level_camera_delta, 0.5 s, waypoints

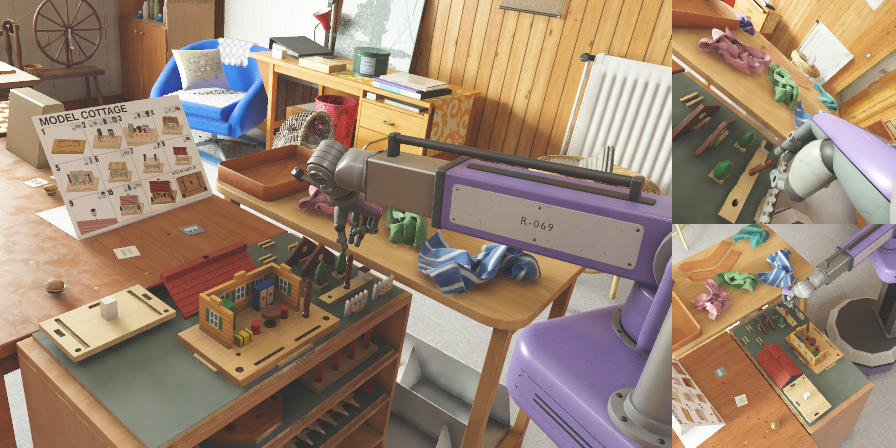R 86 550 1066, 0 100 0, 65 0 76, 18, tips 15 31 122, 23 64 123, 7 64 123, -9 31 78, -18 32 70. Base. Camera 692, 5 43 90, 99 -10 0

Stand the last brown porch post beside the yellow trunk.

R506511510501499500501t500500500i500501500r500499499l500500501 B501500500
